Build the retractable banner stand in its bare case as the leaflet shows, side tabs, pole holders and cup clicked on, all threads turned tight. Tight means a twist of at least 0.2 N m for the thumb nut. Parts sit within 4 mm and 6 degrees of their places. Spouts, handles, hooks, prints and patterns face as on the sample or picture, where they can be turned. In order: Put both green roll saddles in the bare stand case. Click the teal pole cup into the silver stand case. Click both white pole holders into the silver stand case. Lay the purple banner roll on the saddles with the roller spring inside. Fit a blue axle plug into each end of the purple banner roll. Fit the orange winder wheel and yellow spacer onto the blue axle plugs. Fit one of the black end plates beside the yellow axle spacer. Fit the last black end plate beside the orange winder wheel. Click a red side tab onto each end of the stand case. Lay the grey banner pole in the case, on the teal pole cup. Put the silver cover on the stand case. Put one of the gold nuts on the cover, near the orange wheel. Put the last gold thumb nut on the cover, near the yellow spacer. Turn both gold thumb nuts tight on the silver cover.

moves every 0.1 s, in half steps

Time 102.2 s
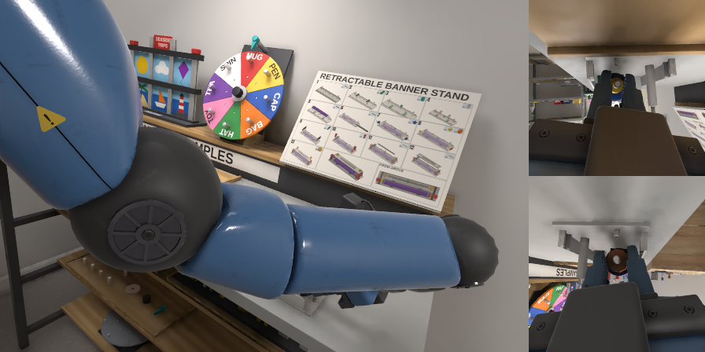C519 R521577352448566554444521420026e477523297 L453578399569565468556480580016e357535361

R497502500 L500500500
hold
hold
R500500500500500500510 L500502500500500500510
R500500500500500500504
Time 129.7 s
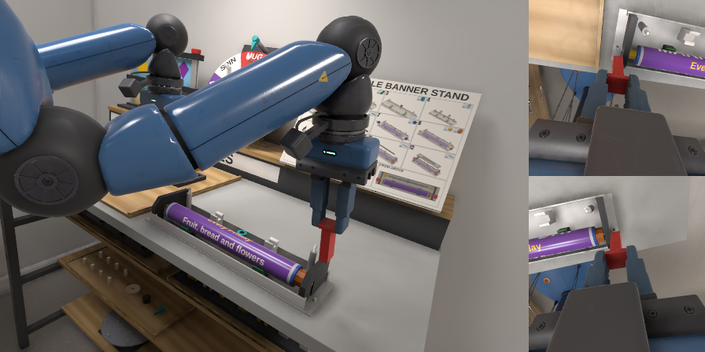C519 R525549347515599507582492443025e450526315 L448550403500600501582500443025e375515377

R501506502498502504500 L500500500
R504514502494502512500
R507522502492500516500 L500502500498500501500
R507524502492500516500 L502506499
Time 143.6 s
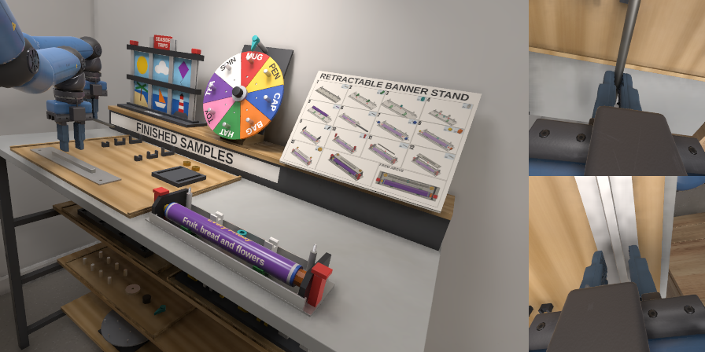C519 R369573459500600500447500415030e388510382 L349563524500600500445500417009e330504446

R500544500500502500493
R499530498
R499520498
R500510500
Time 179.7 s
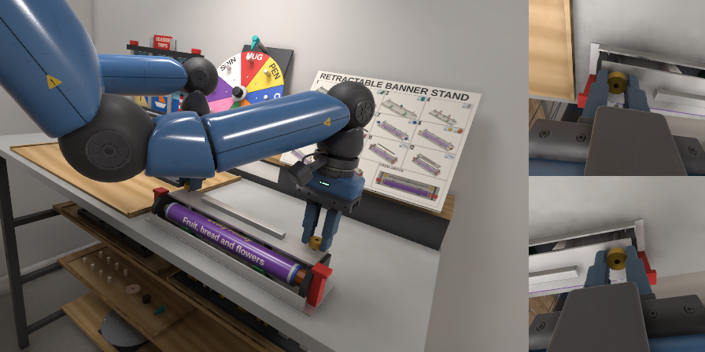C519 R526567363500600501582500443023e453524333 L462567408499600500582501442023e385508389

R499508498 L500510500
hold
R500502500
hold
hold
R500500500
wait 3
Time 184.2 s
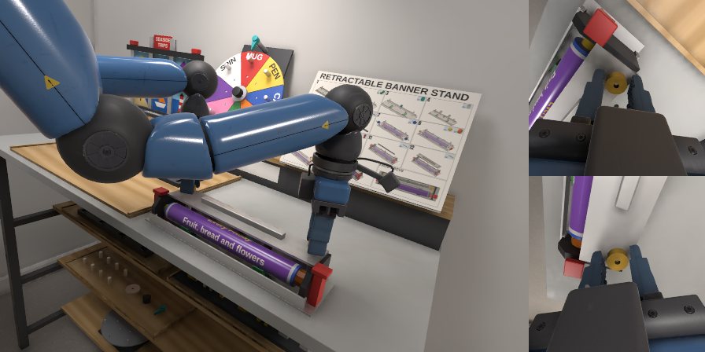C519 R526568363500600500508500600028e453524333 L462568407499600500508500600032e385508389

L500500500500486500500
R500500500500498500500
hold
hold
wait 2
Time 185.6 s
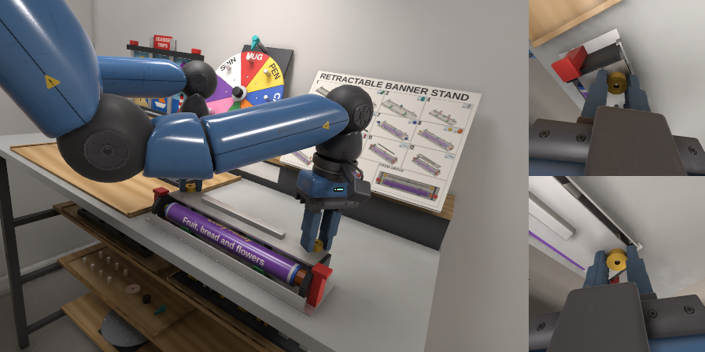C519 R526568363500600500596500527025e453524333 L462568407500600501596500527025e385508389

R499500498500600500500 L500500500498600501500
R500500500500600500500 L500500500500600500500
R499500498501600502500 L500500500500600500500
R499500498501600502500 L500500500500600500500
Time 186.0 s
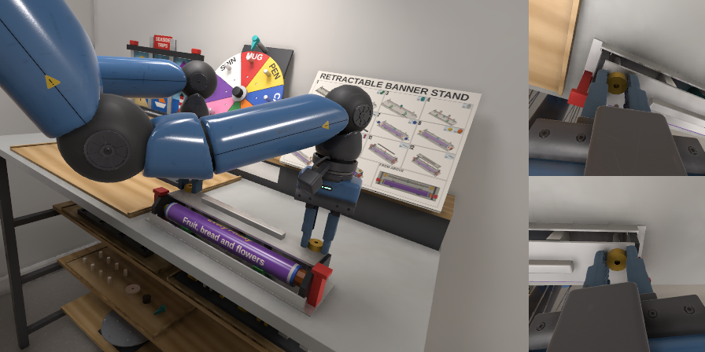C519 R526568363500600500588500453025e453524333 L462568407500600500588500453025e385508389

R499500498500600500500 L500500500500600500500
R499500498500600500500 L500500500501600502500
R499500498501600502500 L500500500500600500500
R499500498501600502500 L500500500500600500500
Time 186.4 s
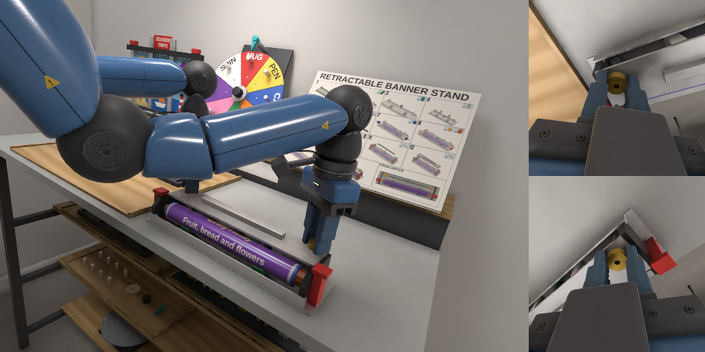C519 R526568363501600500531500405025e453524333 L462568407500600500531500405024e385508389

R499500498501600502500 L500500500500600500500
R499500498501600502500 L500500500500600500500
R499500498501600502500 L500500500500600500500
R500500500503600500500 L500500500500602500500
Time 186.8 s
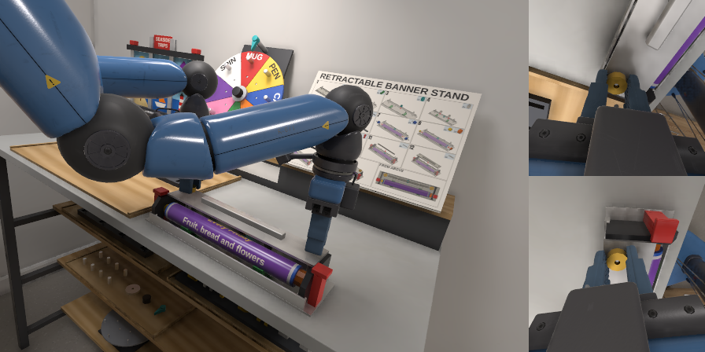C519 R526568363500600500456500410025e453524333 L462568407500600500456500410024e385508389

R500500500502600499500 L500500500500600500500
R500500500500596500510 L500500500500594500510
R500500500502570499507 L500500500500570500508
R500500500502538499500 L500500500500538500500
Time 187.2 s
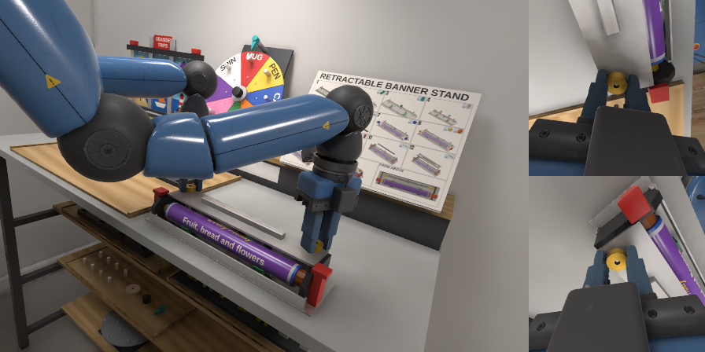C519 R526568363500600500412500453025e453524333 L462568407500600500412500453024e385508389

R499500498500502500500 L500500500500502500500
R499500498500470500500 L500500500500470500500
R500498500500434500500 L500498500500434500500
R500498500500406500500 L499498498500406500500
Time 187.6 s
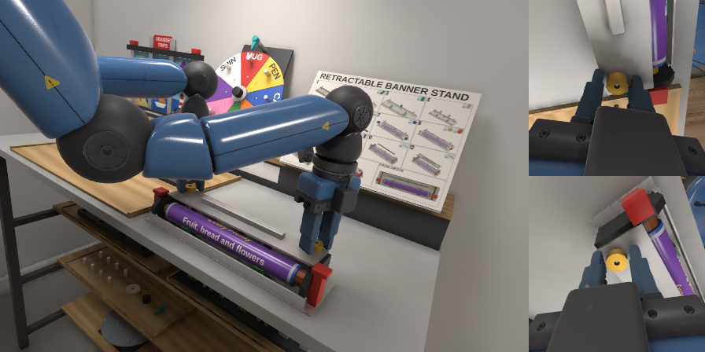C519 R526568363500600500420500439032e453524333 L463568408500600500421500439032e385508389

R500500500500396500500 L499498498500396500500
R500500500500394500500 L499500498500394500500
R500498500499392498500 L500500500500392500500
R500498500499392498500 L500500500500392500500
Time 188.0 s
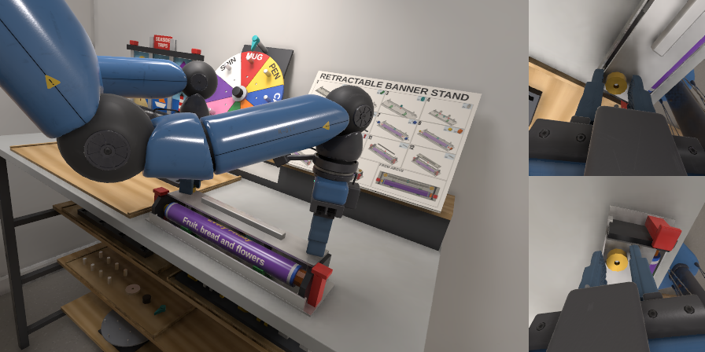C519 R526568363501600500489500401032e453524333 L462568407500600500490500401032e385508389

R500500500500392500500 L500500500500392500500
R500500500500392500500 L500500500500392500500
R499500498500392500500 L500498500500394500500
R497500500500394500500 L500498500500394500500
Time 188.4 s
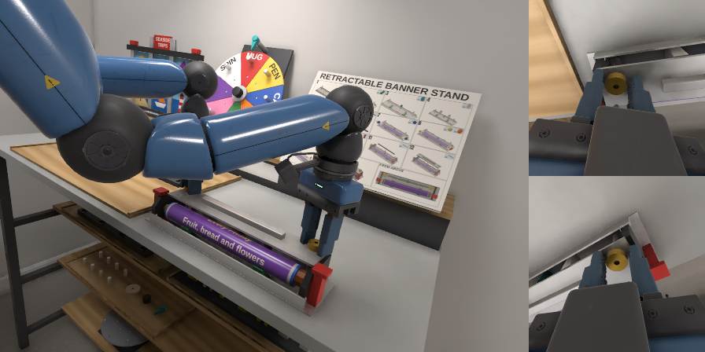C519 R526568363500600500558500418032e453524333 L463568407500600500558500419032e385508389

R500498500499392498500 L500500500500392500500
R500498500499392498500 L497500500500392500500
R500500500500392500500 L497498500500392500500
R500500500500394500500 L500500500500392500500
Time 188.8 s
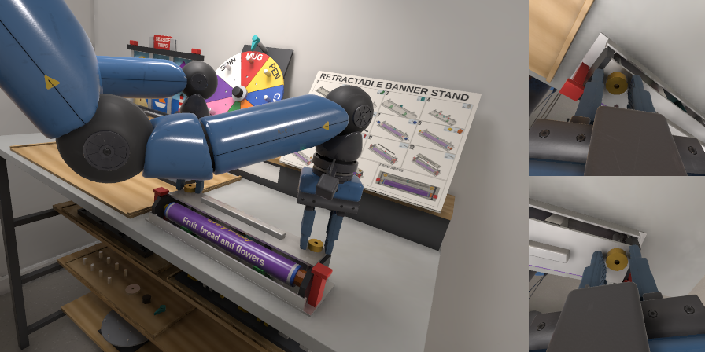C519 R526568363500600501600500497032e453524333 L462568407500600500600500497032e385508389

R500498500499394498500 L500500500502392499500
R500498500499392498500 L500500500502394499500
R497500500500392500500 L500500500500394500500
R497500500500392500500 L500498500500392500500
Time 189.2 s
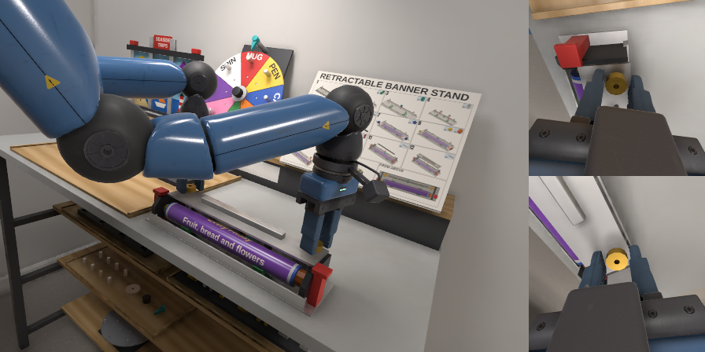C519 R526568363500600501570499572032e453524333 L462568407500600500570500571032e385508389

R500500500499394498500 L500498500500392500500
R500500500499400498483 L499500498500400500483
R500500500500430500500 L500500500500430500500
R500498500500464500500 L500500500500466500500
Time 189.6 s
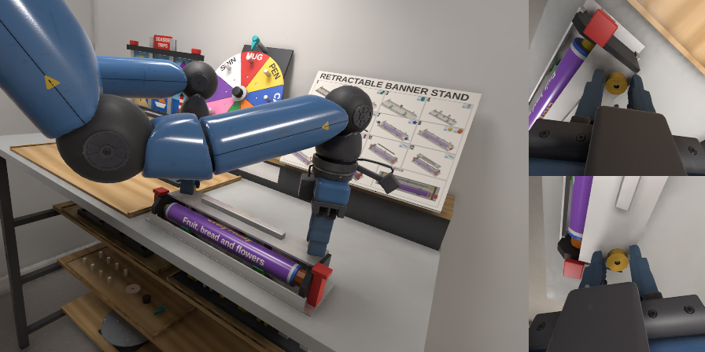C519 R526568363500600500508500600029e453524333 L462568407500600500507500600030e385508389

L500498500500488500500
R499498498500498500500
hold
hold
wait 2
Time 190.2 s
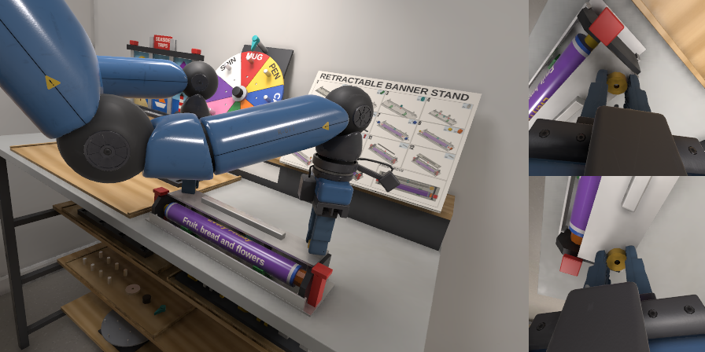C519 R526568363500600500502500600023e453524333 L462568407499600500502500600025e385508389

R499498498500542500500 L500498500500542500500
R499498498500586500500 L500498500500584500500
R499498498500600500500 L500498500500598500500
R499498498500600500500 L500498500500602500500
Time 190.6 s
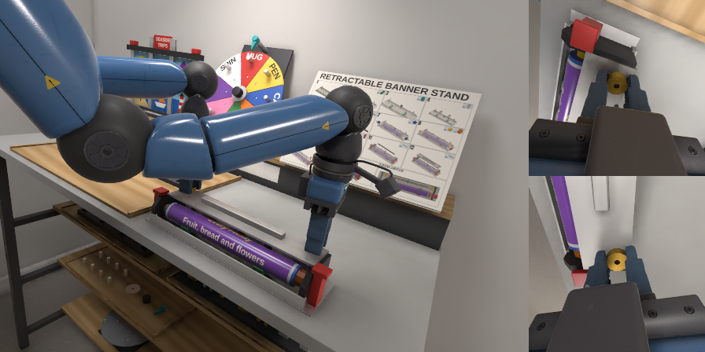C519 R526568363501600500550500586023e453524333 L462568407500600500549500587025e385508389

R500498500501600502500 L500498500500602500500
R500498500503600500500 L500498500500600500500
R500498500502600499500 L500498500500600500500
R500498500500600500500 L500498500500600500500
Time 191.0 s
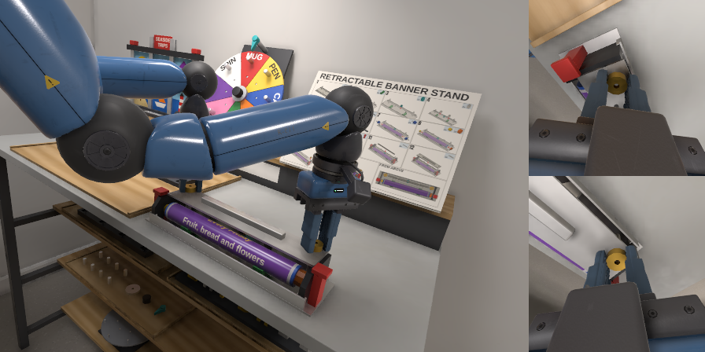C519 R526568363500600500593500536023e453524333 L462568407500600500593500537025e385508389

R500498500500600500500 L500498500500600500500
R500498500502600499500 L500498500500602500500
R500498500502600499500 L500498500500600500500
R500498500501600502500 L500498500500600500500
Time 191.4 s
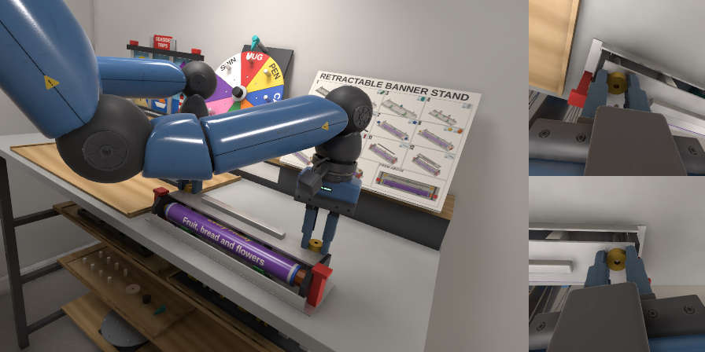C519 R526568363501600500588500453023e453524333 L462568407500600500588500453025e384508389

R500498500501602502500 L500498500500600500500
R500498500502602499500 L500498500501600502500
R500498500502600499500 L500498500501600502500
R500498500501600502500 L500498500500600500500
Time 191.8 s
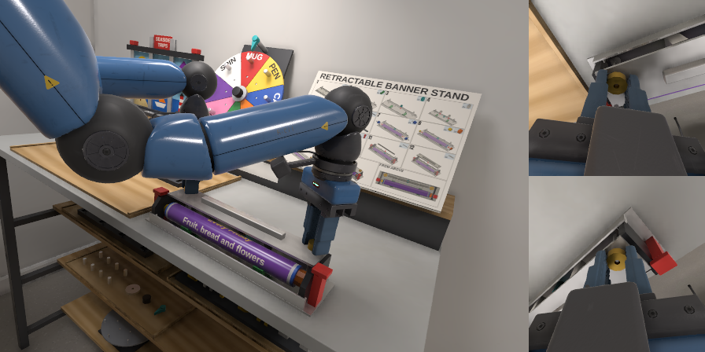C519 R526568363500600500530500405023e453524333 L462568407500600500531500405025e384508389

R502498499501600502500 L500498500500600500500
R502498499502600499500 L500498500500600500500
R502498499502600499500 L500498500500600500500
R502498499502600499500 L500498500500600500500
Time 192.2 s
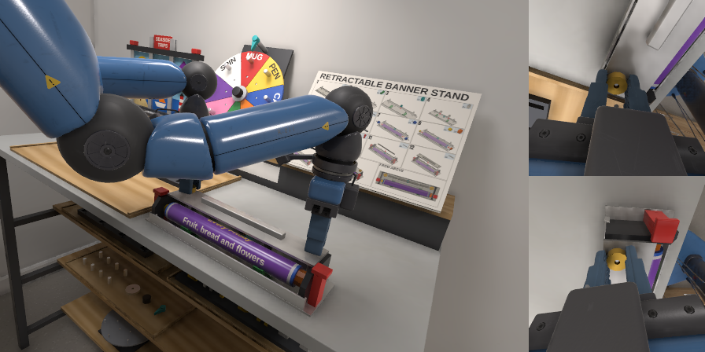C519 R526568363500600500465500407023e453524333 L462568407500600500465500406025e384508389

R502498499502600499500 L500498500500602500500
R502498499502596499510 L500498500500596500510
R502498499502570499509 L500498500500568500507
R500498497502538499500 L500498500500536500500
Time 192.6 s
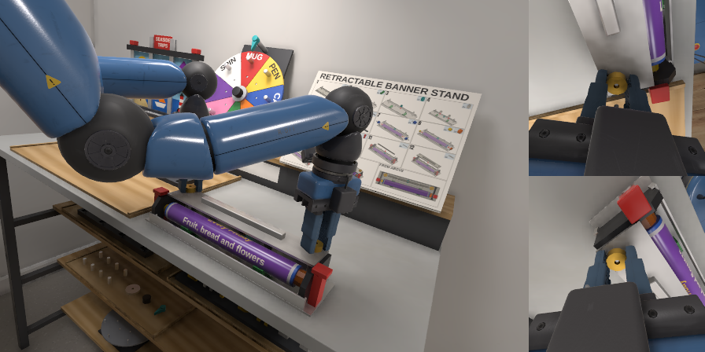C519 R526568363500600500412500453023e453524333 L462568408500600500412500453025e384508389

R500498497502502499500 L499500498500502500500
R499500498500470500500 L499500498501472502500
R498500501500434500500 L499500498500436500500
R498500501500406500500 L500500500500406500500
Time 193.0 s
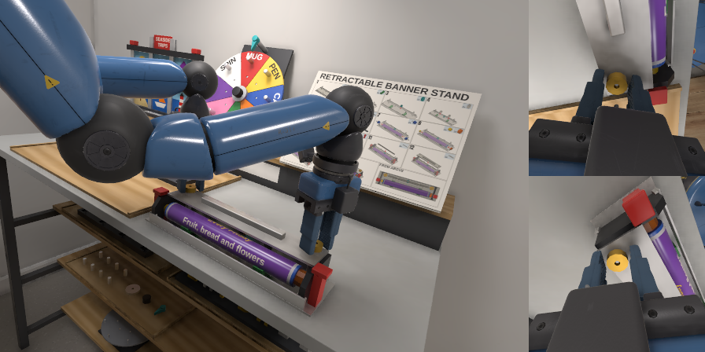C519 R526568363500600500420500439032e453524333 L463568407500600500420500440032e385508389

R498500501499394498500 L498500501500394500500
R500500500499394498500 L500498500500394500500
R500500500500394500500 L499500498500392500500
R500498500500392500500 L500500500500392500500
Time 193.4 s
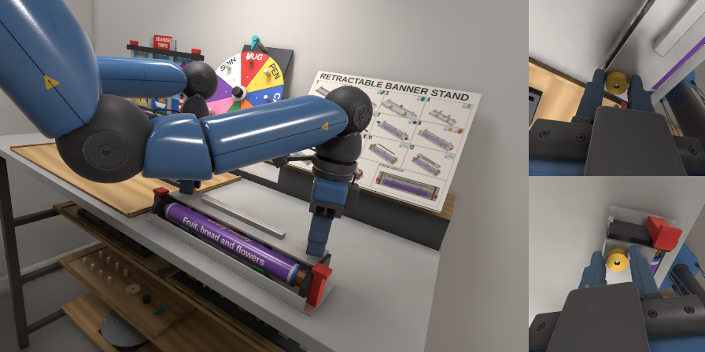C519 R526568363501600500489501401032e453524333 L462568407500600500490500401032e385508389

R499498498500392500500 L500500500500392500500
R499500498499392498500 L500498500500392500500
R500500500499392498500 L499498498500394500500
R500498500500392500500 L499500498500394500500
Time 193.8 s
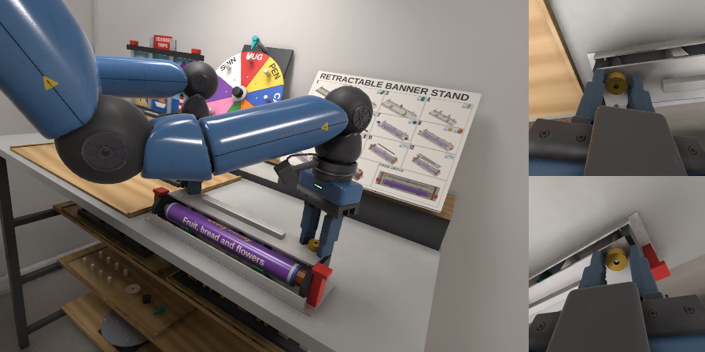C519 R526568363501600501566500425032e453524332 L463568407500600500566500425032e385507389

R500498500500392500500 L500500500500392500500
R500500500499394498500 L500498500502392499500
R500500500499394498500 L500498500502392499500
R497500500499392498500 L499500498500392500500
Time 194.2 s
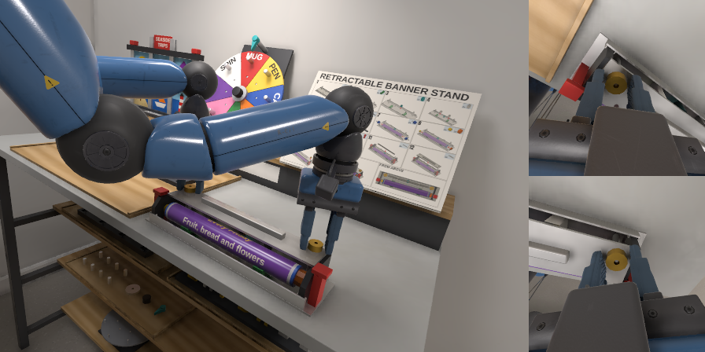C519 R526568363501600501600499497032e453524333 L463568407500600500600500497032e385508389

R499498498499392498500 L498500501500392500500
R500498500500392500500 L498500501500394500500
R500498500500392500500 L500500500500394500500
R500500500499394498500 L500498500500392500500
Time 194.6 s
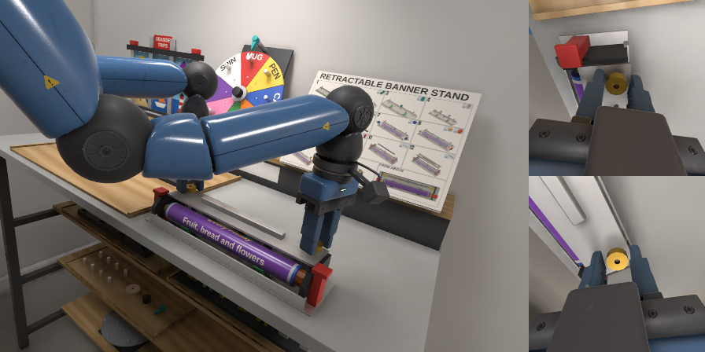C519 R526568363500600501570499572032e453524332 L462568407499600500570500571032e385507389

R500500500499394498500 L500498500502392499500
R500500500499398498483 L499500498502400499484
R499500498500430500500 L499500498500430500500
R497500500500466500500 L500498500500466500500
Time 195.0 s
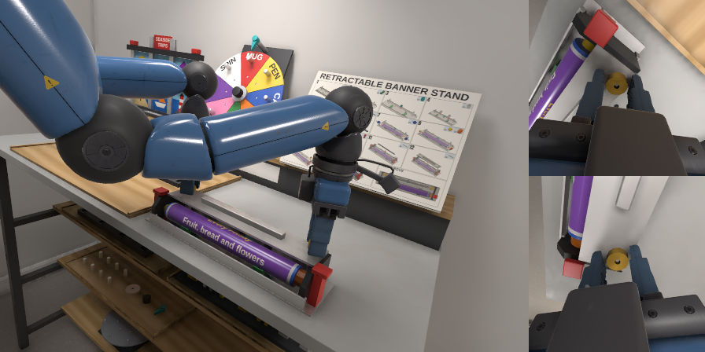C519 R526568363501600501508499600027e453524332 L462568407499600500507500600032e385508389

R500498500500488500500 L500498500500488500500
L500500500500496500500
hold
hold
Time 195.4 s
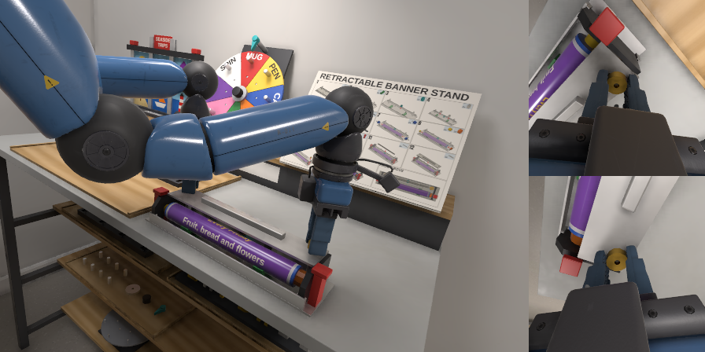C519 R526568363500600501502499600025e453524333 L463568407499600500501500600023e385507389

hold
L500500500500500500490
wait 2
R500498500500542500500 L500500500500544500500
R500498500500584500500 L500500500500586500500
R500498500500598500500 L500500500500598500500
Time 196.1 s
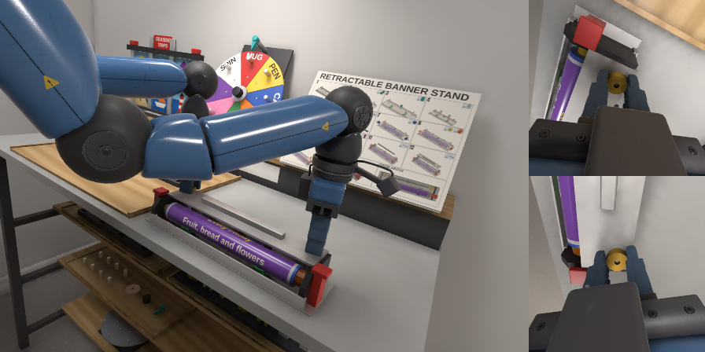C519 R526568363501600500542499591025e453524333 L463568407499600500542500591023e385507389

R500498500500600500500 L500500500500600500500
R500498500501600502500 L500500500500600500500
R500498500501600502500 L500500500500600500500
R500498500500600500500 L500500500500600500500
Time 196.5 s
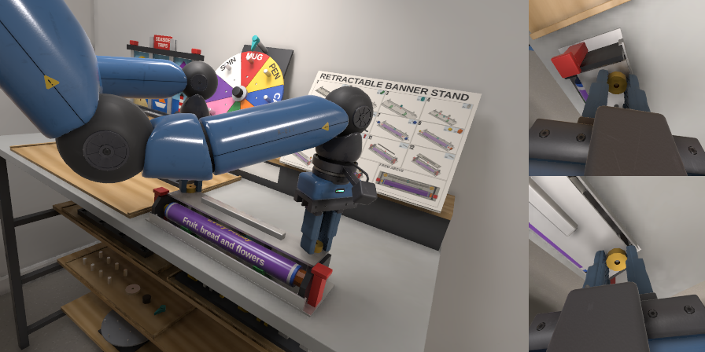C519 R526569363500600500593500536025e453524333 L462568407500600500593500536023e385508389

R500498500500600500500 L500500500500600500500
R500498500500600500500 L500500500500600500500
R500498500500600500500 L500500500500600500500
R500498500501600502500 L500500500498600501500
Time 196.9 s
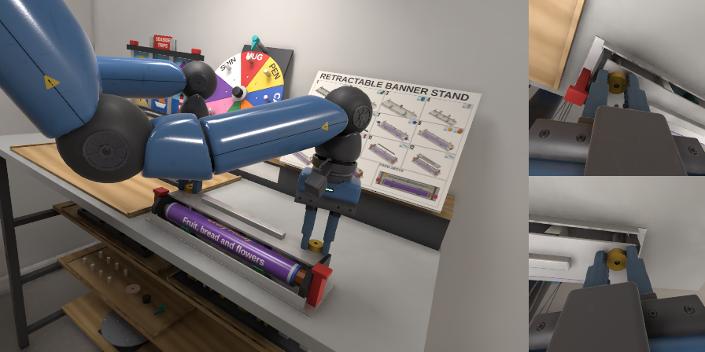C519 R526569363500600500592500461025e453524333 L462568407500600500592500462023e385508389

R500498500503600500500 L500500500498600501500
R500498500502600499500 L500500500500600500500
R500498500500600500500 L500500500500600500500
R500498500501600502500 L500500500500600500500
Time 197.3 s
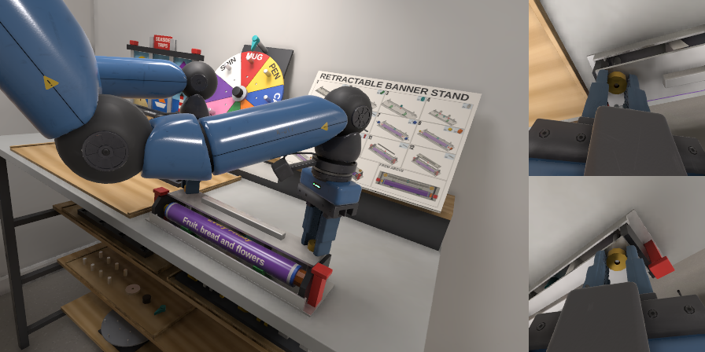C519 R526569363501600500540500408025e453524333 L462568407500600500540500408023e385508389

R500498500501600502500 L500500500500600500500
R500498500501602502500 L500500500500602500500
R500498500500600500500 L500500500500600500500
R500498500502600499500 L500500500500600500500
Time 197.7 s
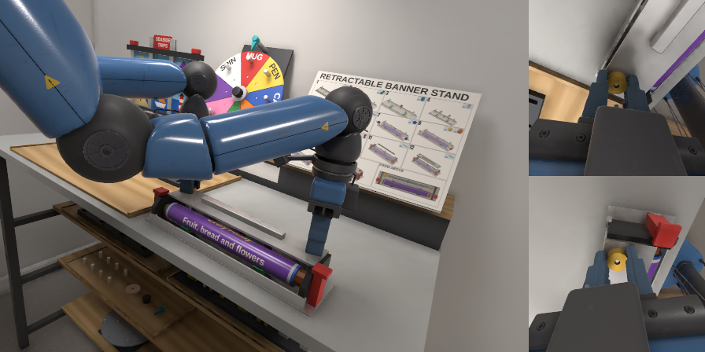C519 R526569363500600500465500406025e453524333 L462568407500600500465500406023e385508389

R500498500502600499500 L500500500500600500500
R500498500501600502500 L500500500500600500500
R500498500503596500510 L500500500500596500510
R502498499502570499507 L500500500500570500509
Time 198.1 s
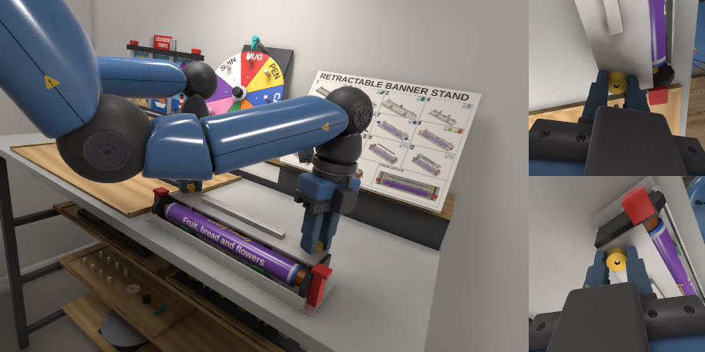C519 R526569363500600500412500453025e453524333 L462568407500600500412500453023e385508389

R502498499500536500500 L500500500500536500500
R500498500500502500500 L500500500500502500500
R500498500500472500500 L500500500500472500500
R499500498500434500500 L499500498500434500500
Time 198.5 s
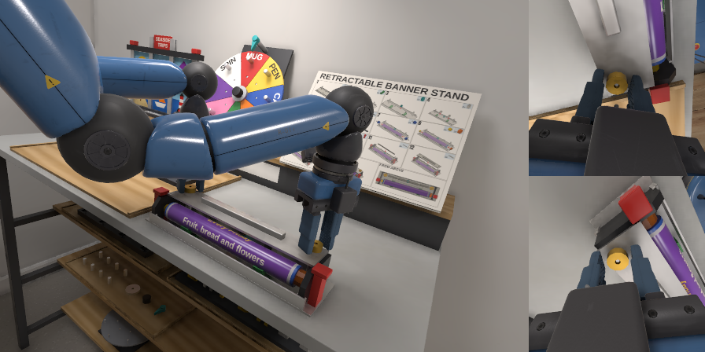C519 R526568363500600500415500447035e453524333 L462568408500600500415500447032e385508389

R499500498499406498500 L499498498500406500500
R499500498499394498500 L500498500500394500500
R498500501500392500500 L500500500500392500500
R500500500500394500500 L500500500500392500500
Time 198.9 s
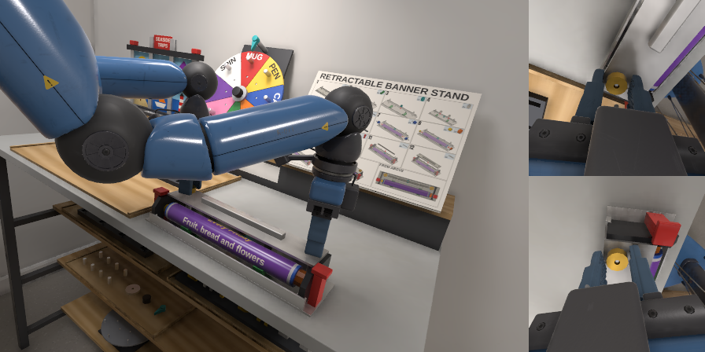C519 R526569363501600501479501402032e453524333 L462568407500600500480500402032e385508389

R500500500500394500500 L500500500500394500500
R500500500499392498500 L500498500500394500500
R500498500499392498500 L499498498500392500500
R499498498498392501500 L499500498500392500500
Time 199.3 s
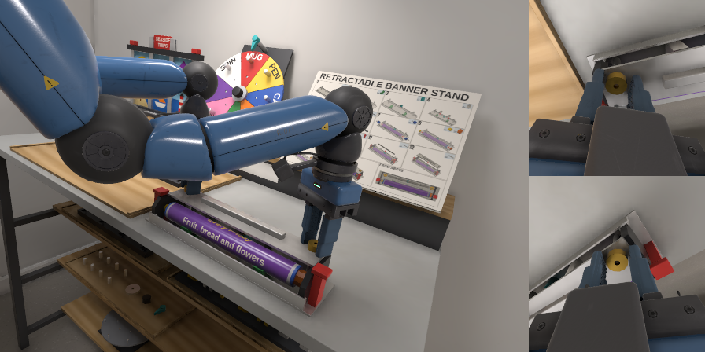C519 R526568363501600500558500418032e453524333 L462568407500600500558500418032e385508389

R499500498500392500500 L500500500500392500500
R500500500499392498500 L500498500500392500500
R500500500499394498500 L500498500500394500500
R500498500500394500500 L498500501500394500500
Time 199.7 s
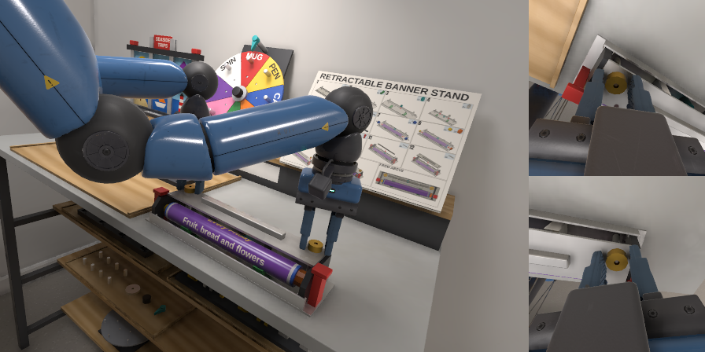C519 R526569363501600500599500487032e453524333 L463568407500600500599500487032e385507389

R500498500500392500500 L498500501502392499500
R500500500499392498500 L499500498502392499500
R497500500499392498500 L499500498500392500500
R497498500500394500500 L500498500500392500500
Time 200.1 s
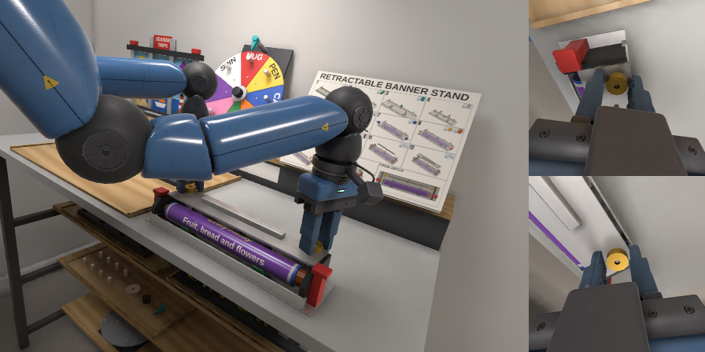C519 R526569363501600500577499564032e453524333 L462568407500600500577500564032e385508389

R500498500500394500500 L500498500500392500500
R500500500499392498500 L500500500500394500500
R500500500499398498484 L500500500500400500483
R500500500500430500500 L500500500502430499500
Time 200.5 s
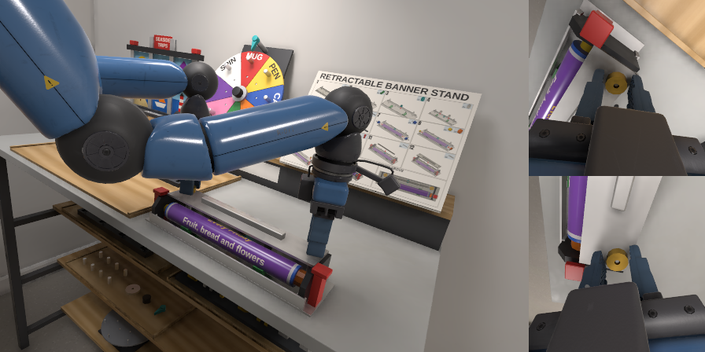C519 R526569363501600500518500598032e453524333 L462568407499600500518500598032e385507389

R500498500500466500500 L500500500500466500500
R499498498500488500500 L499500498500488500500
hold
hold
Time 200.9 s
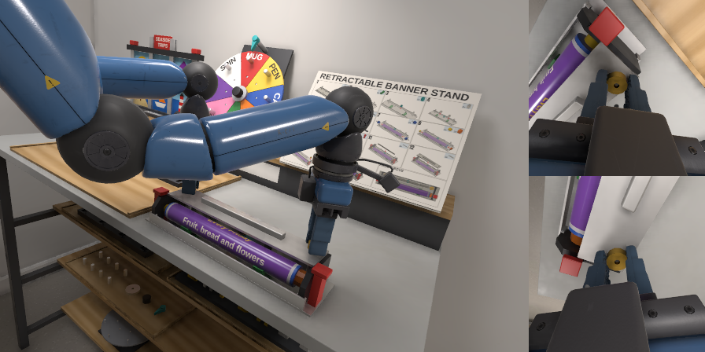C519 R526569363500600500502500600024e453524333 L463568407500600500502500600025e385508389

R500500500500500500500 L497500500500500500500
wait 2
R500500500500542500500 L497500500500542500500
R499500498500586500500 L497500500500586500500
R500500500500600500500 L497500500500600500500
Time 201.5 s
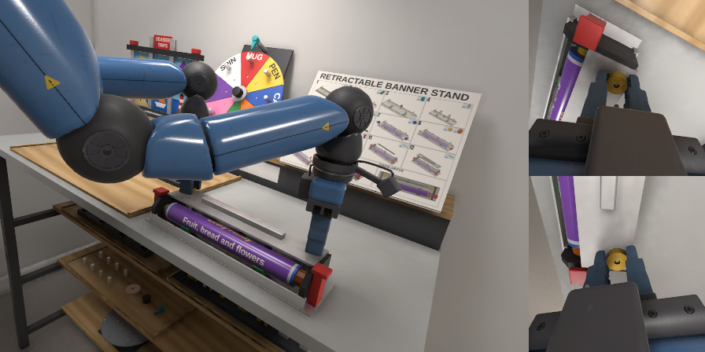C519 R526569363500600500542500591024e453524333 L463568407500600500541500591025e385508389

R500500500500600500500 L498500501500600500500
R500500500500600500500 L498500501500602500500
R500500500500600500500 L498500501501602502500
R500500500500600500500 L498500501501602502500
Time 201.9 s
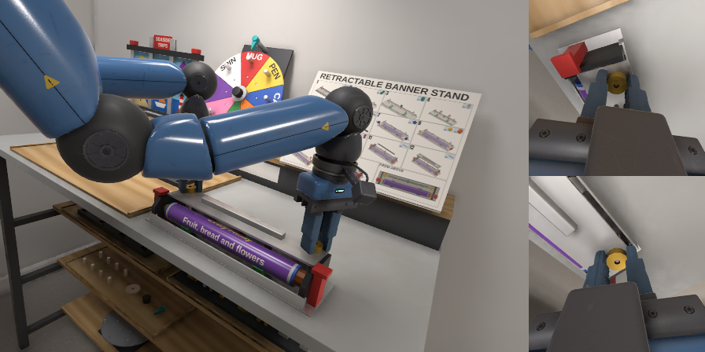C519 R526569363500600500593500536024e453524333 L463568407500600500593500537025e385508389

R500500500500600500500 L498500501500602500500
R500500500503600500500 L498500501500600500500
R500500500503600500500 L498500501500600500500
R500500500500600500500 L498500501501600502500
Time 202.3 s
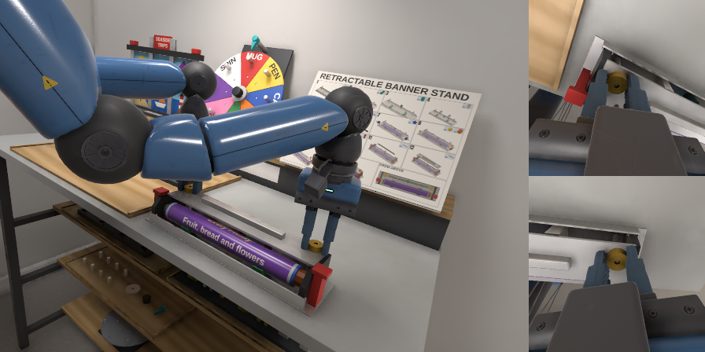C519 R526569363501600501592500461024e453524332 L462568407500600500592500461025e384508389

R500500500498600501500 L500500500501600502500
R500500500500600500500 L500500500501600502500
R500500500500600500500 L500500500501600502500
R500500500501600502500 L500500500501600502500
